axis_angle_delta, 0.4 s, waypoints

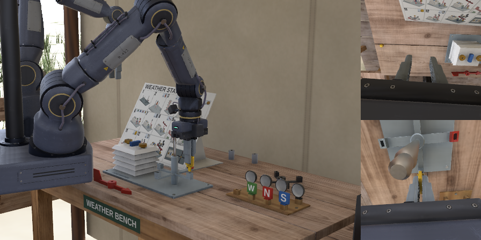R 450 -207 105, 0 0 -100, 97 26 0, 5. L 402 299 315, 0 0 -100, 21 -98 0, 34. Base. Camera -310 -1598 533, 45 87 -19, 89 -46 0

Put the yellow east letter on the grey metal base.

right position: 0.0 0.0 -1.7; gripper: 0.0
left position: 0.0 0.0 0.0
base: 0.0 0.0 0.0
